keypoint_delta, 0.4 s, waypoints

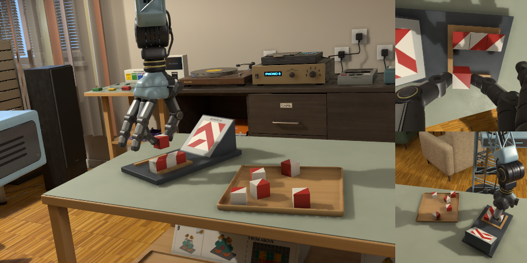R -127 290 1139, -2 100 -2, -75 -3 -66, 28, tips 0 -26 176, 30 101 174, 0 25 178, -30 103 173. Camera 380, -2 25 97, 100 9 0

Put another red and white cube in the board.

R500509500489500491511500510t500504499i500500500m500494498r500500500
